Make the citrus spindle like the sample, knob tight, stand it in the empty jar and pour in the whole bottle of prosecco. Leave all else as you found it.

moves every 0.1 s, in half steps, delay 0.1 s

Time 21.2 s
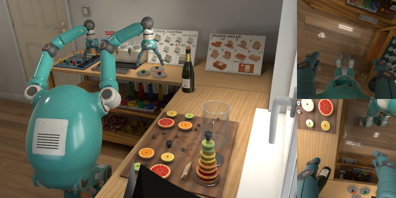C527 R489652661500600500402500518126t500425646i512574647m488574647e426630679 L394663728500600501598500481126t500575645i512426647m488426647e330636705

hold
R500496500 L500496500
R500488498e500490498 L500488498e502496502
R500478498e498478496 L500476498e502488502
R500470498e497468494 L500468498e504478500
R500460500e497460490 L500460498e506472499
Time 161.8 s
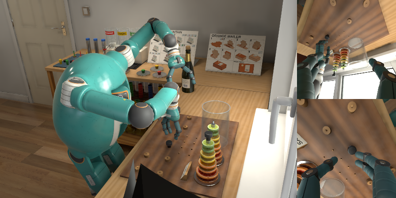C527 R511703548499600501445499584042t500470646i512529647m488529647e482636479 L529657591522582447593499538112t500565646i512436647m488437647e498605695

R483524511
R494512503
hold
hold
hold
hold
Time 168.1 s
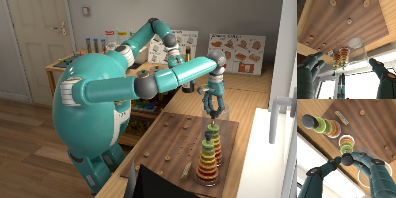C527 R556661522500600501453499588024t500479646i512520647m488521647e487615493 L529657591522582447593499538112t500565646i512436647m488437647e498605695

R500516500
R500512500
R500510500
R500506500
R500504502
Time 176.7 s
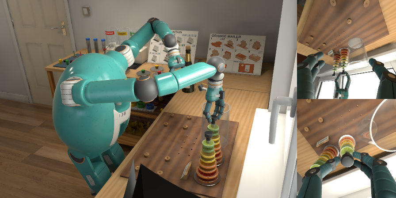C527 R556666522500600501573500569030t500476646i512523647m488524647e487617492 L529657591522582447593499538112t500565646i512436647m488437647e498605695

R500498500502454500500
R502500500502412500500
R502500498500394500500
R502500500500390500500
R502500500500390500500
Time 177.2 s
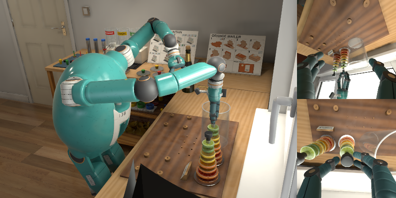C527 R556666522500600501518499598033t500475646i512524647m488524647e487617493 L529657591522582447593499538112t500565646i512436647m488437647e498605695

R500500500500390500500
R500500500500390500500
R502500500502388500500
R502500500502388500500
R500500502500390498500
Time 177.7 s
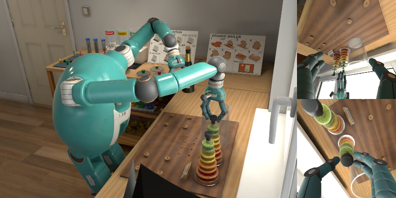C527 R556666522499600502424498565033t500475646i512524647m488524647e488618493 L529657591522582447593499538112t500565646i512436647m488437647e498604695

R500500502500390498500
R500500500500390500500
R500500502500390500500
R500500502500388500500
R500500500500388500500
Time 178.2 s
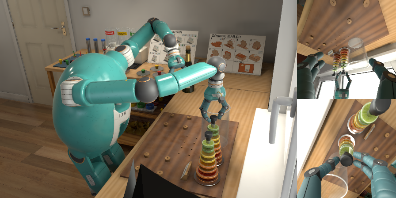C527 R556666522500600501405500469033t500475646i512524647m488524647e488618493 L529657591522582447593499538112t500565646i512436647m488437647e498604695

R500500500500390500500
R500500502502390500500
R500500502502390500500
R498500500500390500500
R498500500500388500500
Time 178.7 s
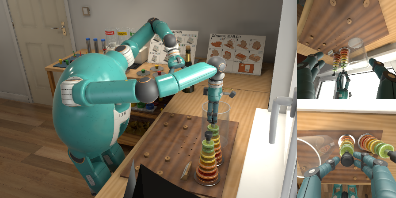C527 R556666523500600501478501403033t500475646i512524647m488524647e488619493 L529657591522582447593499538112t500565646i512436647m488437647e498604695

R498500500502388500500
R498500500502390500500
R500500500500390498500
R500500500500390498500
R498500498500390500500
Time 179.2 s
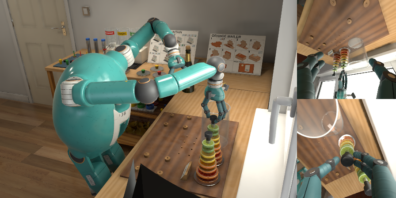C527 R556666523500600501572501431033t500475646i512524647m488524647e488619493 L529657591522582447593499538112t500565646i512436647m488437647e498604695

R498500498500388500500t500505500i500496500m500496500
R500500498500388500500t500506500i500495500m500495500
R500500498500398500500i500495500m500495500
R500500500500436500500t500506500i500495500m500495500
R500500500500476500500t500503499i500498499m500498499
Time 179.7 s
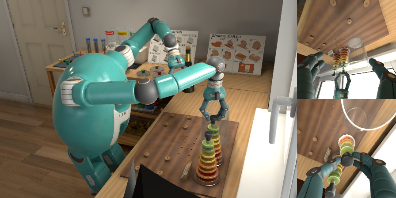C527 R555666522500600501598500520025t500479646i512521647m488521647e488619492 L529657591522582447593499538112t500565646i512436647m488437647e498604695

Rt500506497i500496498m500496498
Rt500507497i500494498m500495498
R500500500500508502500
R500500502500546500500t500507498m500495499
R500500502500586500500
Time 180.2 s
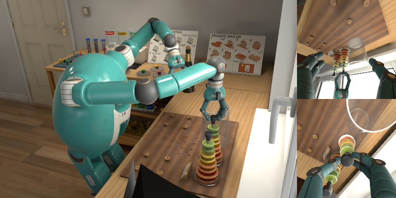C527 R556666522500600501598500519023t500480645i512520647m488520646e488619492 L529657591522582447593499538112t500565646i512436647m488437647e498605695

R500500502500606500500
R500500502500610500500
R500500502500610500500
R502500502500610500500
R502500500500612500500
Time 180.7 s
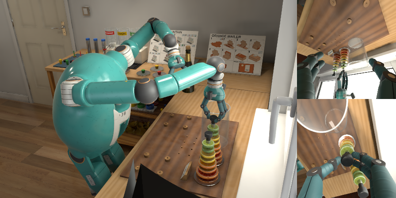C527 R556666522500600501570501429023t500480645i512520647m488520647e488619492 L529657591522582447593499538112t500565646i512436647m488437647e498604695

R500500500500612500500
R500500500500610502500
R502500500500610502500
R502500500498610500500
R500500500498610500500
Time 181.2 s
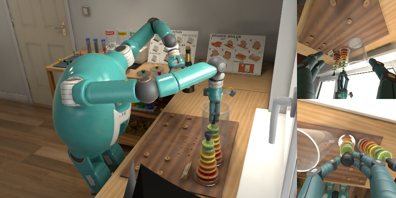C527 R556666523499600501475501403023t500480646i512520647m488520647e488618493 L529657591522582447593499538112t500565646i512436647m488437647e498605695

R500500498500612500500
R500500498500612500500
R500500498500610500500
R500500500500610500500
R498500500500612500500
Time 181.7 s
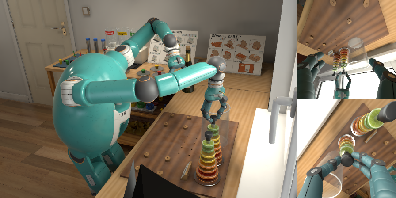C527 R556666522500600501404500472023t500480646i512520647m488520647e488618493 L529657591522582447593499538112t500565646i512436647m488437647e498604695

R498500500500612500500
R498500500500610502500e502506500
R498500500500610502500
R498502500500610500500
R498500500498610500500
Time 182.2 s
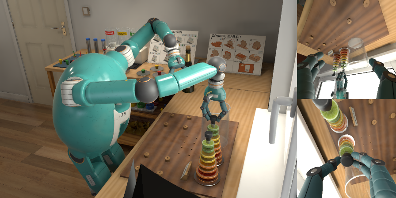C527 R556666522500600502427499568023t500479646i512520647m488520647e488618493 L529657591522582447593499538112t500565646i512436647m488437647e498605695

R498500500500610502500
R498502500500610500500
R498500500500612500500
R498500500500612500500t500506498i500496499m500496499
R498502502500610500500t500502500i500499500m500499500
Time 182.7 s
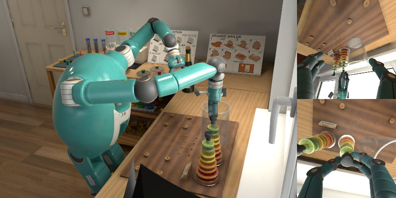C527 R556666522500600502520498598023t500479646i512520647m488520647e487617492 L529657591522582447593499538112t500565646i512436647m488437647e498605695

R498500502500602500500t500499500i500501500m500501500
R500500500500566502500t500498500i500502500m500502500
Rt500496500i500504500m500503500
R500500500500504500500i500504500m500503500
R500500500t500497500
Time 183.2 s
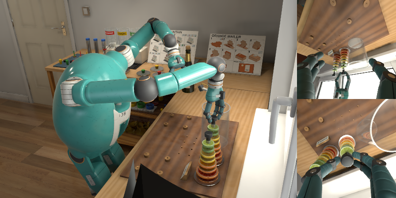C527 R556667522499600501572500569029t500476646i512522647m488523647e488617493 L529657591522582447593499538112t500565646i512436647m488437647e498605695

hold
R500500500500492500500
R500500500500454500500
R502500500500412500500
R502500500500394500500
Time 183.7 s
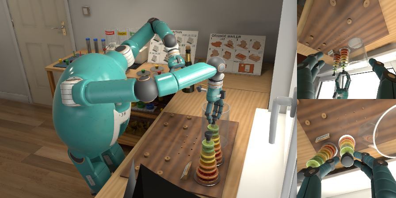C527 R556667522500600501554499584033t500474646i512525647m488524647e487617492 L529657591522582447593499538112t500565646i512436647m488437647e498605695

R500500500500390500500
R500500500500390500500
R502500500502390500500
R502502500502390500500
R502502500500390500500
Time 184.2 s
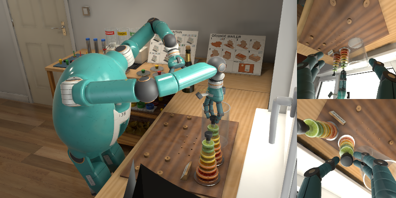C527 R556666522500600502456498590033t500474646i512525647m488524647e488618493 L529657591522582447593499538112t500565646i512436647m488437647e498605695

R500500500500388500500
R500498502500388500500
R500500500500390498500
R502500502502390498500
R500500500502390500500
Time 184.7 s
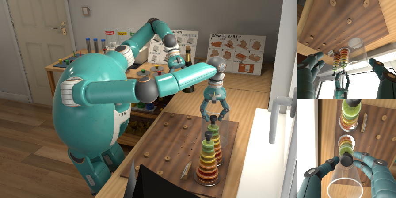C527 R556667522500600501400500509033t500474646i512525647m488525647e488618493 L529657591522582447593499538112t500565646i512436647m488437647e498605695

R500500502500390500500
R500500502500390500500
R500500502500390500500
R500500500500390500500
R498500500500388500500
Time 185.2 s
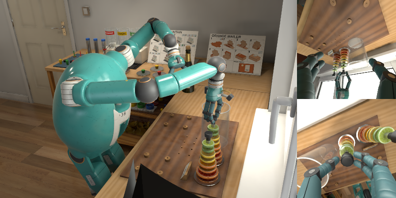C527 R556667523499600501441501419033t500474646i512525647m488525647e488619493 L529657591522582447593499538112t500565646i512436647m488437647e498605695

R498500500502388500500
R498500500502390500500
R498500500500390498500
R500500500500390498500
R500500500502390500500
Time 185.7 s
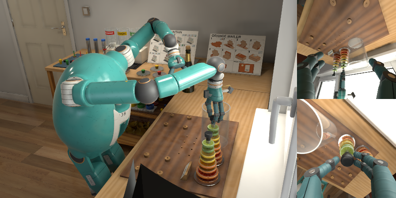C527 R556667522500600501539501408033t500474646i512525647m488525647e488619493 L529657591522582447593499538112t500565646i512436647m488437647e498605695

R500500500500390500500
R498500500500390500500
R498500498500388500500t500505500i500495500m500495500
R500500498500388500500t500506500i500494500m500494500
R500500498500398500500t500506500
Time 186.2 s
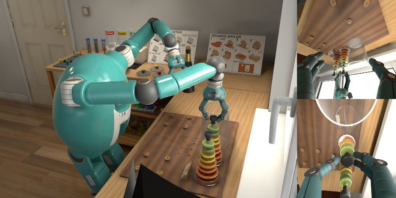C527 R555667522500600501599500486030t500476646i512523647m488523647e488619492 L529657591522582447593499538112t500565646i512436647m488437647e498605695

R500500500500436500500t500506500i500494500m500497500
R500500500500476500500t500503499i500498499m500498499
Rt500506497i500496498m500495498
Rt500508497i500494498m500493498
R500502500500508500500
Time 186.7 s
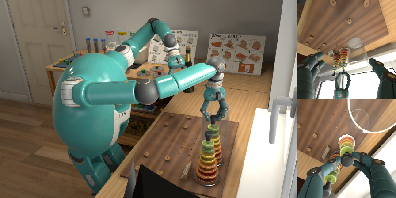C527 R556667522500600501597500525024t500479646i512520647m488520647e488619492 L529657591522582447593499538112t500565646i512436647m488437647e498605695

R500500500500546500500
R500500502500588500500
R500500502500606502500
R500500502500610500500
R500500502500610500500
